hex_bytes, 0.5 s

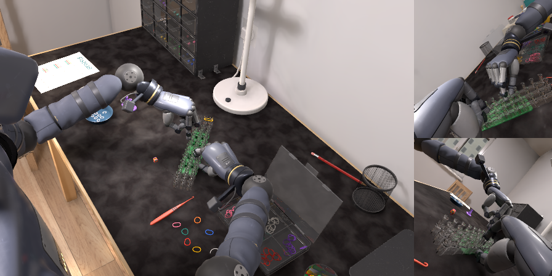R 22 830 765, -36 76 54, -47 -65 60, 2, tips 15 36 123, 16 62 125, 7 45 63, -10 43 56, -22 42 51. L -12 790 828, 31 94 -13, -94 33 12, 0, tips 21 -44 80, 18 -47 124, 6 -43 75, -10 -40 67, -23 -39 60. Camera 850, 3 69 72, 100 -5 0

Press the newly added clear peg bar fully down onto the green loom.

7FC874764800800800EE57F37B18107EA88D8258008008008127FF8058008008006A37447656A78E6851FFF800800800800800800800800800800800800800800800
